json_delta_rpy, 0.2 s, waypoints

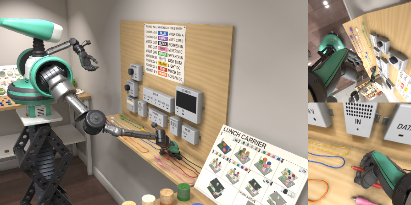R 544 -395 -4, 2 52 -85, 100 -3 0, 8, tips 18 30 106, 18 64 107, 6 43 74, -10 40 66, -21 39 60. L 405 254 408, 35 -91 -20, -10 -25 96, 20, tips 15 -29 124, 21 -64 125, 4 -65 125, -12 -65 122, -28 -67 109. Base. Camera -314 -1697 737, 49 82 -28, 86 -51 1

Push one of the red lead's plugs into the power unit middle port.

{"right": {"position": {"x": -0.9, "y": 0.5, "z": 1.7}, "rotation": {"roll": 0.0, "pitch": 0.3, "yaw": 0.0}, "grip": 0.10, "thumb": {"thumb_x": -1.8, "thumb_y": -0.2, "thumb_z": 0.8}, "index": {"index_x": -0.9, "index_y": 1.9, "index_z": 2.0}, "middle": {"middle_x": -0.1, "middle_y": 0.2, "middle_z": -0.4}, "ring": {"ring_x": -1.0, "ring_y": 0.0, "ring_z": 0.0}, "little": {"little_x": -0.3, "little_y": 0.0, "little_z": 0.3}}, "left": {"position": {"x": 1.3, "y": -0.9, "z": -0.1}, "rotation": {"roll": 0.0, "pitch": 0.1, "yaw": 0.0}, "thumb": {"thumb_x": 0.1, "thumb_y": 0.2, "thumb_z": 0.0}, "index": {"index_x": 0.0, "index_y": -0.2, "index_z": 0.1}, "middle": {"middle_x": 0.0, "middle_y": -0.1, "middle_z": 0.0}, "ring": {"ring_x": 0.0, "ring_y": 0.1, "ring_z": 0.0}, "little": {"little_x": 0.1, "little_y": 0.2, "little_z": 0.0}}, "base": {"forward": 0.0, "left": -0.1, "turn_left": 0.0}}
